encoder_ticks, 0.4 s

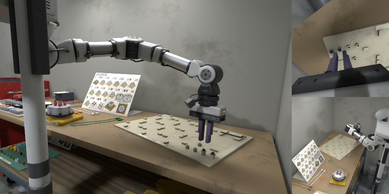R joints 26 101 109 86 78 73 -86, 478 -523 70, 1 0 -100, 37 93 1, 16. Torso joints 679. Base. Camera -174 -592 299, 90 42 -14, 43 -90 4
2339,3192,3285,3023,2936,2877,1068,16,679,0,0,2048

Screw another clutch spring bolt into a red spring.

2340,3186,3287,3019,2938,2874,1072,16,679,0,0,2048
